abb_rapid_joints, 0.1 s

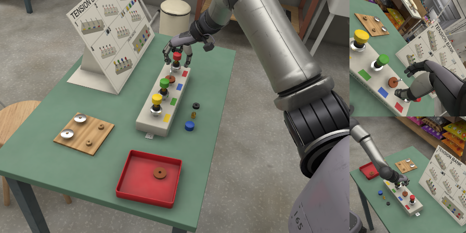R joints 143 42 -74 87 -98 53 68, 257 -626 142, 0 0 -100, 94 -34 0, 44, tips 12 11 105, 20 68 105, 6 67 105, -8 34 55. Torso joints 775. Base. Camera 399 200 724, -13 -70 -70, -99 9 10
MoveAbsJ [142.9,42.4,-73.5,87.0,-97.9,53.3,68.1], vmax, fine, tool0;
g_MoveTo 43.6;
Set_thumb [12.2,11.0,104.6];
Set_index [19.9,67.7,104.9];
Set_middle [5.6,66.7,105.1];
Set_ring [-8.4,33.8,55.0];
Set_torso [775.1];
Set_base [0.0,0.0,0.0];

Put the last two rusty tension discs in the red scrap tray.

MoveAbsJ [138.1,48.8,-66.1,80.5,-97.3,49.2,68.0], vmax, fine, tool0;
Set_thumb [12.2,11.1,104.6];
Set_index [19.8,67.6,104.9];
Set_middle [5.6,66.8,105.1];
Set_ring [-8.5,33.8,54.9];
Set_base [0.1,0.1,0.0];
